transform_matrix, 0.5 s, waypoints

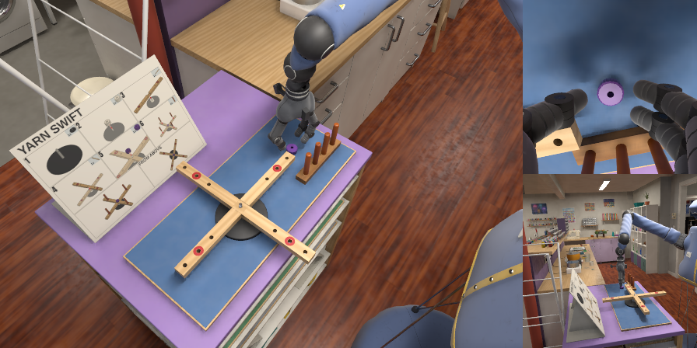R 722 -145 64, 0 0 -100, -40 -92 0, 46, tips 0 -35 176, 15 34 178, -15 34 178. Camera 408 523 908, 31 -50 -81, -85 -53 0
matrix: 0.916 -0.402 0.003 0.722 -0.402 -0.916 0.001 -0.145 0.003 -0.002 -1.000 0.064; gripper: 0.046; thumb: 0.000 -0.035 0.176; index: 0.015 0.034 0.178; middle: -0.015 0.034 0.178

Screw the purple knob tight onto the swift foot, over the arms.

matrix: 0.916 -0.402 0.003 0.723 -0.402 -0.916 0.001 -0.144 0.003 -0.003 -1.000 0.038; index: 0.015 0.033 0.178
